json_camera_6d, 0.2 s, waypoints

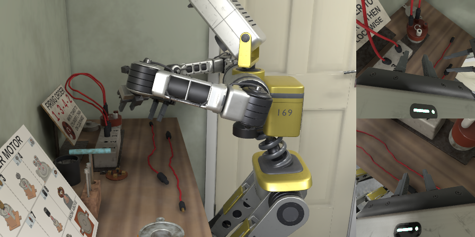R -94 -4 1570, -35 92 -16, -78 -19 59, 36. L -196 -42 1465, -40 53 75, 84 -13 53, 35. Base. Camera 1351, 0 -96 -29
{"right": {"position": [-0.094, -0.004, 1.570], "rotation": [-0.517, -0.329, -0.790, -0.783, -0.191, 0.592], "gripper": 0.036}, "left": {"position": [-0.196, -0.042, 1.465], "rotation": [-0.375, -0.840, 0.392, 0.838, -0.126, 0.531], "gripper": 0.035}, "base": [0.000, 0.000, 0.000]}

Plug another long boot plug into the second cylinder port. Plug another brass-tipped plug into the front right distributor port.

{"right": {"position": [-0.101, -0.008, 1.602], "rotation": [-0.410, -0.119, -0.905, -0.880, -0.211, 0.426], "gripper": 0.030}, "left": {"position": [-0.138, -0.022, 1.397], "rotation": [-0.437, -0.648, 0.624, 0.864, -0.108, 0.492], "gripper": 0.035}, "base": [0.000, 0.000, 0.000]}
